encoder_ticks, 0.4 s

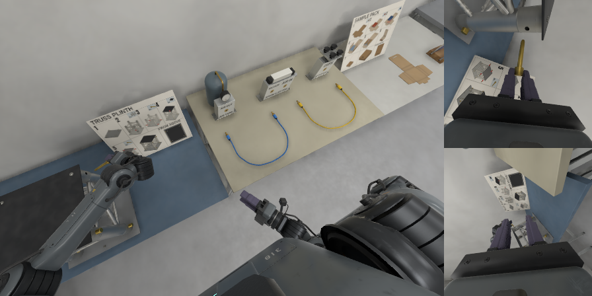R joints -14 53 -92 128 69 4 -68, 204 -129 964, 89 38 -27, -33 11 -94, 34. L joints 54 38 -80 95 -34 -96 36, 601 278 1007, 67 61 -42, 42 15 90, 17. Torso joints 524. Base. Camera 209 -28 1631, 32 -18 -93, -49 -87 0
1887,2656,1006,3505,2834,2097,1272,34,2664,2479,1142,3133,1664,959,2462,17,524,0,0,2048

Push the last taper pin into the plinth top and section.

1887,2656,1006,3505,2835,2096,1271,34,2726,2505,1031,3146,1625,1000,2467,11,524,0,0,2048
